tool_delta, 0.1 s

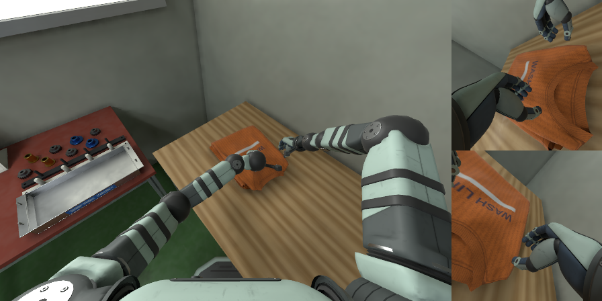R 277 643 493, -5 100 -2, -21 1 98, 35, tips 13 16 104, 17 63 105, 4 63 105, -11 64 102. L 131 636 414, 10 100 0, -3 1 -100, 34, tips 13 -16 104, 18 -63 105, 3 -63 105, -10 -64 102. Base. Head 0 52. Camera 765, 0 79 62, 100 0 0

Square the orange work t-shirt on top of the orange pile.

R500500500500500500501t500500500i500499500m500500500r500500500 L499500500500500500501t500500500i500500500m500500500r500500500 B520516500 E501500
